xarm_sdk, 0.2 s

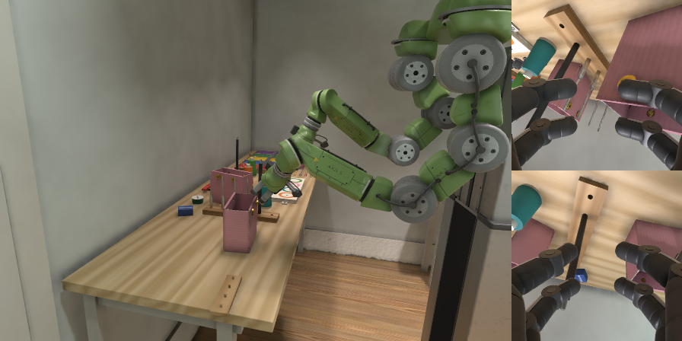R 456 -187 221, 46 0 -89, -21 97 -11, 32, tips 18 -24 146, 18 24 146, -18 24 146, -18 -24 146. L 518 -57 150, 37 -62 -69, 58 74 -36, 31, tips 19 24 131, 18 -23 131, -18 -24 131, -18 24 131. Base. Camera 403 958 487, 14 -96 -25, -99 -15 2
right.set_servo_cartesian([455.9, -187.0, 221.4, -173.2, 26.3, -164.7])
right.set_gripper_position(218)
right.move_thumb(18.5, -23.9, 146.5)
right.move_index(18.4, 24.3, 146.3)
right.move_middle(-18.4, 24.2, 146.1)
right.move_ring(-18.4, -24.2, 146.2)
left.set_servo_cartesian([518.0, -57.1, 150.0, -152.7, 38.9, 159.9])
left.set_gripper_position(211)
left.move_thumb(18.6, 23.8, 131.0)
left.move_index(18.4, -23.4, 130.7)
left.move_middle(-18.4, -24.4, 130.7)
left.move_ring(-18.4, 24.4, 130.6)
base.move(0.0, 0.0, 0.0)

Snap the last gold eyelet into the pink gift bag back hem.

right.set_servo_cartesian([450.7, -194.5, 223.3, -172.3, 27.1, -163.3])
right.move_thumb(18.5, -24.0, 146.5)
right.move_index(18.4, 24.7, 146.3)
right.move_middle(-18.4, 24.5, 145.9)
right.move_ring(-18.4, -23.4, 146.1)
left.set_servo_cartesian([520.2, -57.5, 156.0, -158.1, 39.2, 147.7])
left.set_gripper_position(212)
left.move_index(18.4, -23.7, 130.8)
left.move_middle(-18.4, -25.2, 130.6)
left.move_ring(-18.4, 24.2, 131.0)
base.move(0.1, 0.1, 0.0)
